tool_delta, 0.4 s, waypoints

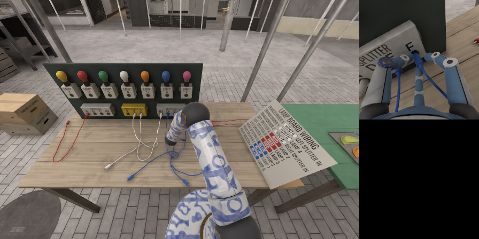R 14 676 681, 24 26 94, 56 75 -35, 27, tips 0 -22 147, 19 11 147, -19 11 147. Base. Head 0 46. Camera 774, 0 72 70, 100 0 0

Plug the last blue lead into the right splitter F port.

R500500500500500500485t500506500i492495500m508496500 B500500500
